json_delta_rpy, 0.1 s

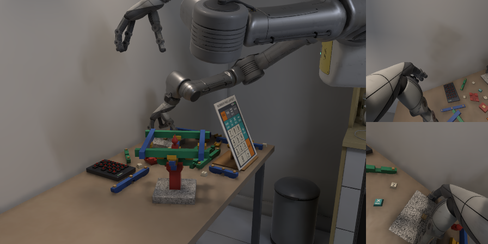R 693 -116 816, -23 6 -97, 94 -24 -24, 104, tips 9 -10 133, 26 116 134, 7 116 135, -11 43 72. L 645 209 1201, 0 0 -100, -100 0 0, 104, tips 9 10 133, 25 -112 135, 6 -113 135, -11 -113 131. Base. Camera 266 1170 1288, 25 -92 -29, -97 -26 0

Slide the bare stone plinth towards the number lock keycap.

{"right": {"position": {"x": -2.0, "y": 0.5, "z": -0.3}, "grip": 0.91, "index": {"index_x": 0.4, "index_y": -1.1, "index_z": 0.2}}}
